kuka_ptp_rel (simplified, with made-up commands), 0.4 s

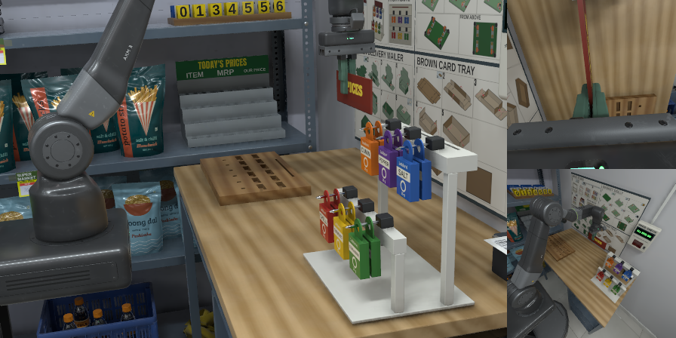R joints -9 42 52 -1 86 99, 669 30 302, 0 -1 -100, -100 0 0, 3. Torso joints 525. Base. Camera 200 -1248 504, 19 95 -27, 98 -21 -6

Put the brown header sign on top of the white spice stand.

PTP_REL {A1 8.77, A2 1.46, A3 -6.40, A4 -0.24, A5 4.77, A6 -8.86}
GRIP(0.0)
